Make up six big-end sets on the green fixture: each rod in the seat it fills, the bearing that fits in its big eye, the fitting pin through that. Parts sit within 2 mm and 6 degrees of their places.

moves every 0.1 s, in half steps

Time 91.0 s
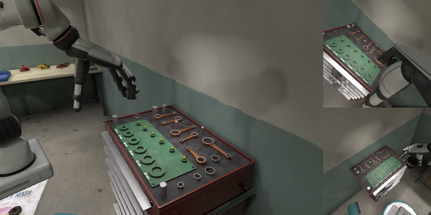C524 R457559394500600500576500565136t521485675i530648677m506649678r482650673l460647646e350518421

R498498501
R498504501
R498520501e500518500
R498536501e500536500
R499544503e500544500
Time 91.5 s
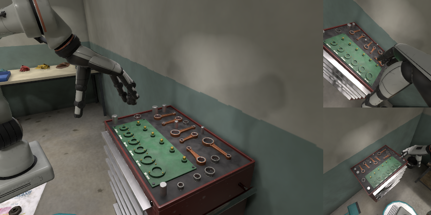C524 R457565394500600500576500565136t521485675i530648677m506649678r482650673l460647646e349522421

R499540503e500542500
R498534501e500542500
R498518501e502528499
hold
hold
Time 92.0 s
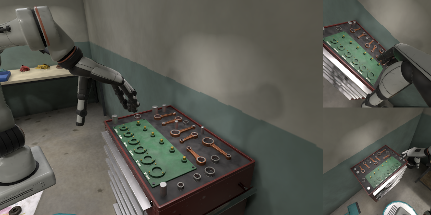C524 R457571395500600500576500565136t521485675i530648677m506649678r482650673l460647646e350530421

hold
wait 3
Ri501500500m501500500r500482502l500495503
Ri503500500m502500500r500445491l503462510
Ri503500500m503500500r502415454l509421491
Rr504432429l510418449
